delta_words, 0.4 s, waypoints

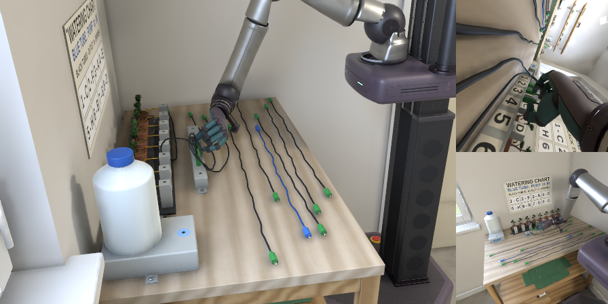R -112 581 1205, -76 38 -54, 57 -4 -82, 14, tips 16 26 107, 17 66 108, 7 45 69, -10 41 61, -22 40 55. Base. Camera 1493, -2 44 90, 100 5 0

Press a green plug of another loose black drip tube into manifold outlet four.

R right 16 up 10 away 12 close 2t501501500i499501500m500499506r500500502l500500503 B500500500
